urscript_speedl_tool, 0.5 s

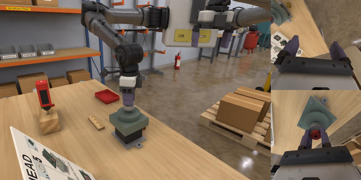R -18 284 549, 0 100 0, 12 0 99, 28. L 263 74 581, 0 100 0, 100 0 -1, 94. Base. Camera 467, 1 41 91, 100 -2 0

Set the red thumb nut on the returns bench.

speedl(in_tool([-0.001, 0.000, 0.000, 0.00, 0.00, -2.00]), a=5) # right
rq_move(255) # right
speedl(in_tool([0.000, 0.000, 0.000, 0.00, 0.00, 0.00]), a=5) # left
rq_move(0) # left
set_base([0.000, 0.000, 0.000])
